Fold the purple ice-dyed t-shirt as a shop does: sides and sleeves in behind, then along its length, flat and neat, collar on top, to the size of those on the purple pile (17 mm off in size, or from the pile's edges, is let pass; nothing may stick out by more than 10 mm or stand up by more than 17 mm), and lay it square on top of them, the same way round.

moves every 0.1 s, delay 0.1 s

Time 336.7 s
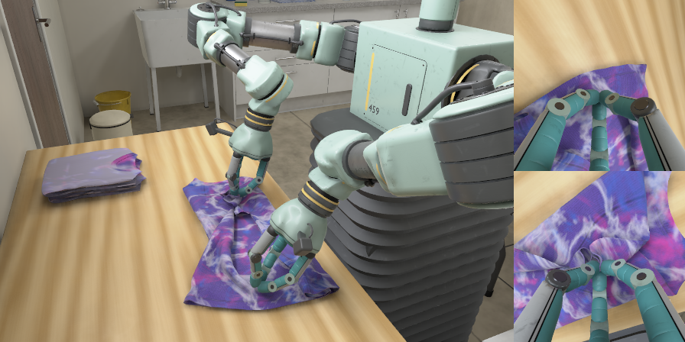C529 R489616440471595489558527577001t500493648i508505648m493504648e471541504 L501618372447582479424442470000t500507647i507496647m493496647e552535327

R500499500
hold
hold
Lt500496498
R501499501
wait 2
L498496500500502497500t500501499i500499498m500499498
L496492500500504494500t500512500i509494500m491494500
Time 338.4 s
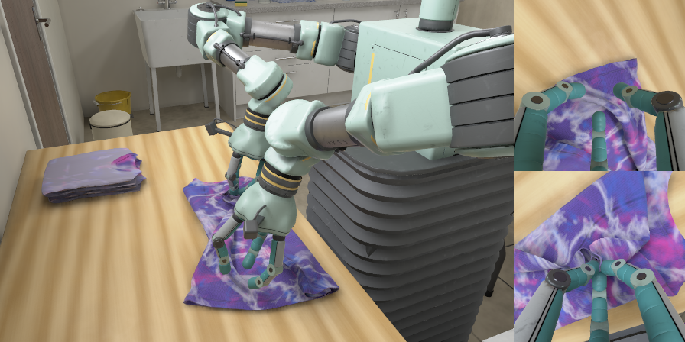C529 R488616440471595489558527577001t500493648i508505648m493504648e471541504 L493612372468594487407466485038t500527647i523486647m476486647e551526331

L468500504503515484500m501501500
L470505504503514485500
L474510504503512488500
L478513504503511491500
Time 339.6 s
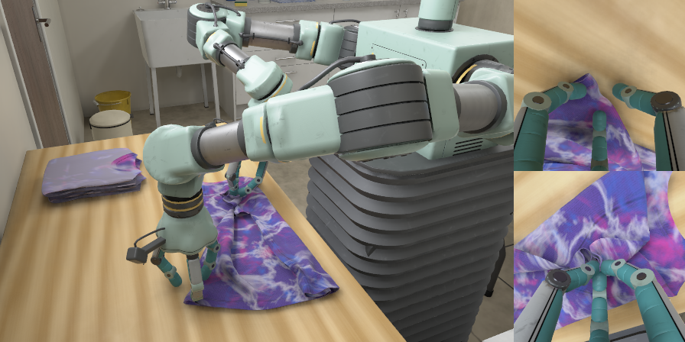C529 R488617440471595489558527577001t500493648i508505648m493504648e471541504 L472622375500600500402500518036t500526646i522487647m478487647e531535346

hold
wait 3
L501500500
L501501500
L501503500
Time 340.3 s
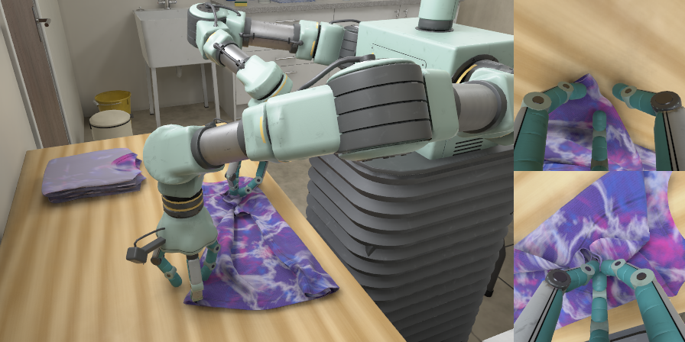C529 R488616440471595489558527577001t500493648i508505648m493504648e471541504 L472622375500600500402500518036t500526646i522487647m478487647e531535346

L501503501
L501503501
hold
hold
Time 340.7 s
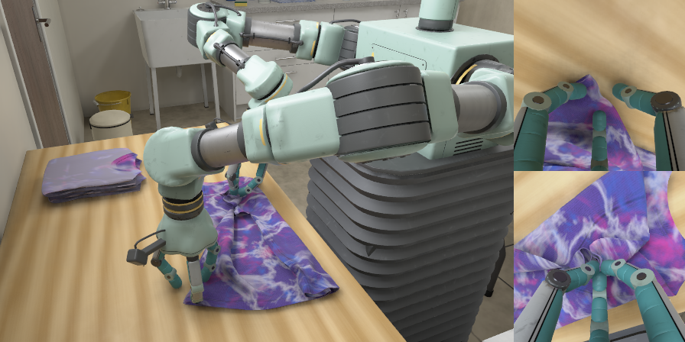C529 R488616440471595489558527577001t500493648i508505648m493504648e471541504 L472623375500600500402500518036t500526646i522487647m478487647e531536346

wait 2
Lt500495500i496503500m504502500
L502502500
Lt500495500i496503500m504502500
L503502500t500495500i496502500m504502500
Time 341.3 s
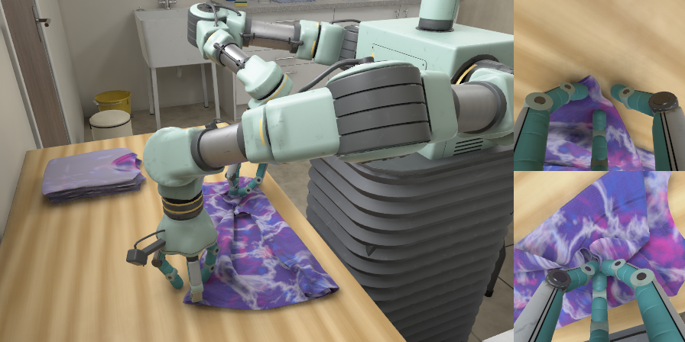C529 R488616440471595489558527577001t500493648i508505648m493504648e471541504 L472623375500600500402500518030t500523646i520488647m480488646e531536346

Lt500495500i496502500m504502500
L503501500t500495500i496502500m504502500
L503501500t500495500i496502500m504502500
L503501500t500495500
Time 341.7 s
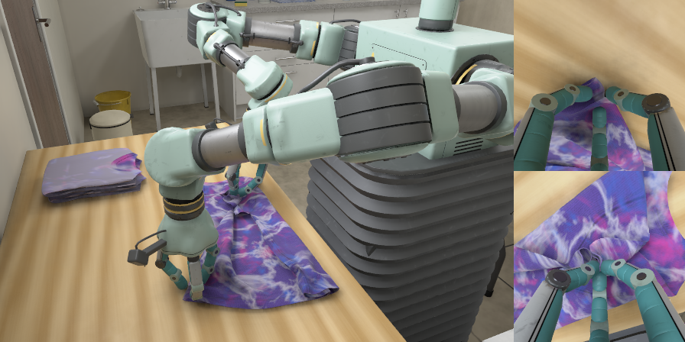C529 R488616440471595489558527577001t500493648i508505648m493504648e471541504 L473623375500600500402500518019t500517646i516491646m484491646e531536346

L503501500t500495500i497502500m503502500
L504502500t500495500i497502501m503502501
Lt500495500i497501501m503501501
L503501499t500495500i496501501m504501501
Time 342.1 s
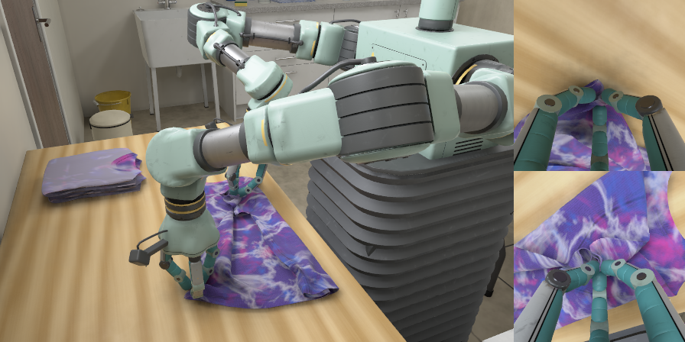C529 R488616440471595489558527577001t500493648i508505648m493504648e471541504 L473623375500600500402500518010t500511647i512494646m487493646e531536346

L503502499t500495500i496502500m505501500
Lt500495500i495502500m505502500
Lt500494500i495502500m501500500
L502502500t500498499i494502499
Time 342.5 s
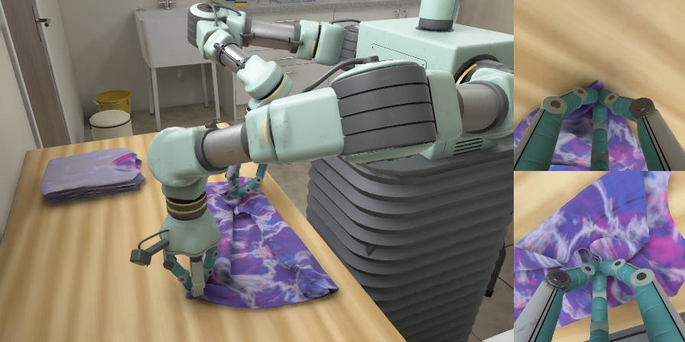C529 R488616440471595489558527577001t500493648i508505648m493504648e471541504 L474623375499600500402499518003t500507648i509496647m489495647e532535345

Lt500496498i497501499m504501499
L502502500t500489494i488506493m514507493
Lt500481489i479511485m523512485
Lt500475484i473515478m530516478
Lm529516478
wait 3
L503498499500498500500
R501499499 L504496498499496500500
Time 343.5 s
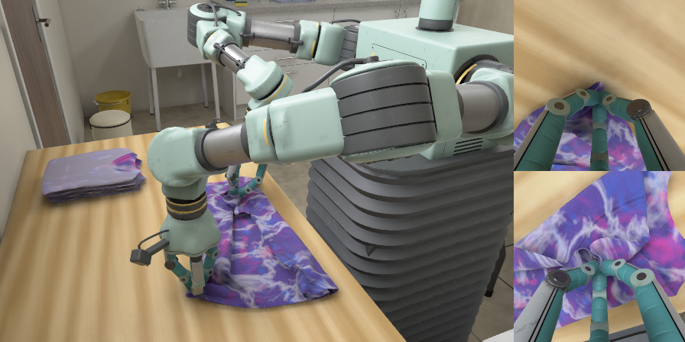C529 R488616440471595489558527577001t500493648i508505648m493504648e471541504 L474623375500600500402500518000t500505647i506497647m490494647e532535345

L505492497499494501500
R502499498 L505489497499493502500
R502499498 L505486496499491503500
R502499498 L507486496499489504500
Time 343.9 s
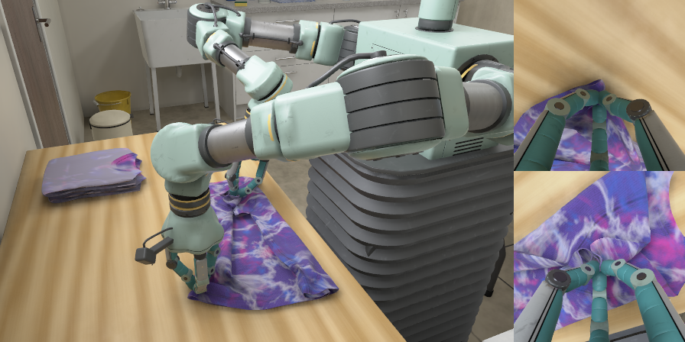C529 R488617439471595489558527577001t500493648i508505648m493504648e471541504 L475620374498600499401498511000t500505647i506496647m490494647e533534344

R501499498 L509485494499486505500
R501499498 L511486494499484506500
R501499498 L512487494499484506500
R501499498 L513488495499484507500
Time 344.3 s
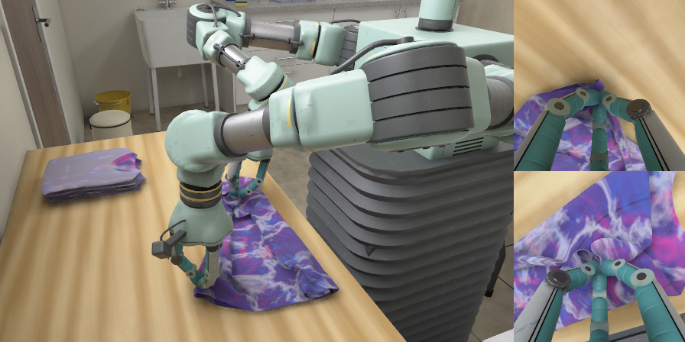C529 R489617439471595489558527577001t500493648i508505648m493504648e471541503 L478616372493600497400492494000t500505647i506496647m490494647e537530341

R501499498 L513490496499486507500
L514492498499487507500
R502499499 L513494499499489506500
R502499499 L512496500499490506500
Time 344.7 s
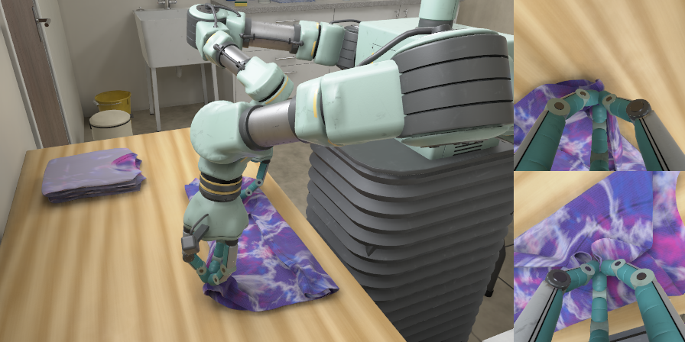C529 R489617438471595489558527577001t500493648i508505648m493504648e471541502 L482613370485599494404484477000t500505647i506496647m490494647e543527337

L508497500
L504498501500497502500
hold
hold
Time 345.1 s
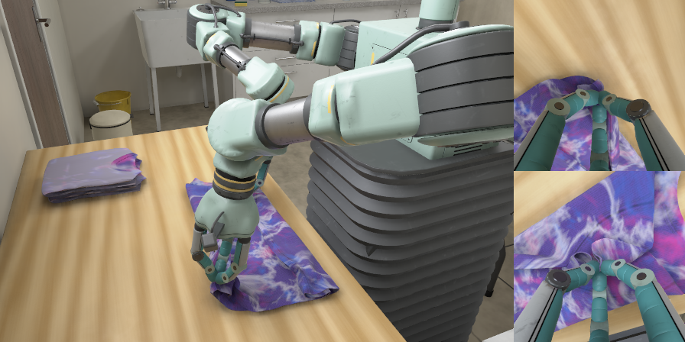C529 R489617437471595489558527577001t500493648i508505648m493504648e471541501 L484612370481598492407480470000t500505647i506496647m490494647e546526335

hold
hold
L505499501499499503500
L508499502498498505500
L512499502497497508500
